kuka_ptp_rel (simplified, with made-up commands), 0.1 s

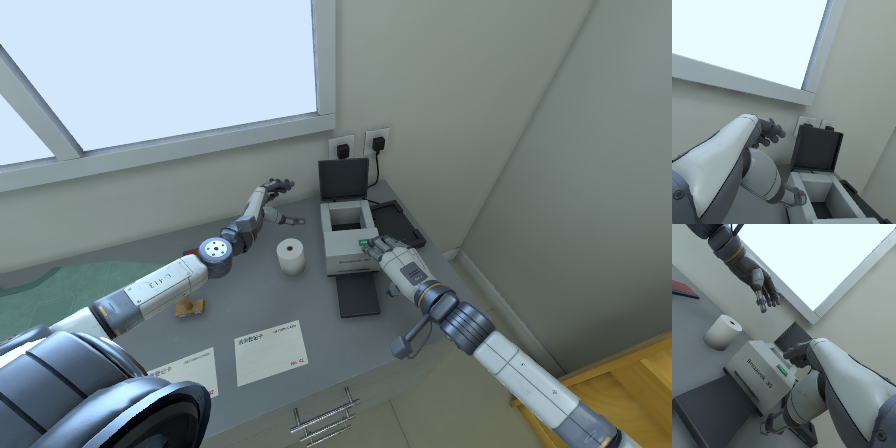R joints 35 29 -69 97 15 -16 24, 453 85 120, 39 42 -82, 43 70 57, 93, tips 15 -7 124, 21 101 125, 4 101 125, -12 101 121, -28 101 104. L joints -15 54 -6 103 -55 -16 162, 502 321 188, 76 -48 -45, -64 -66 -38, 82, tips 15 2 125, 21 -96 125, 4 -95 125, -13 -96 121, -27 -95 107. Torso joints 650. Camera 111 33 640, 61 28 -74, 42 -91 0

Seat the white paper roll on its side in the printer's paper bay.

R: PTP_REL {A1 0.17, A2 2.09, A3 0.01, A4 1.11, A5 0.76, A6 0.68, A7 0.16}
R: GRIP(92.7)
L: PTP_REL {A1 -1.46, A2 -7.18, A3 7.06, A4 -1.50, A5 -2.84, A6 8.91, A7 0.70}
L: GRIP(81.9)
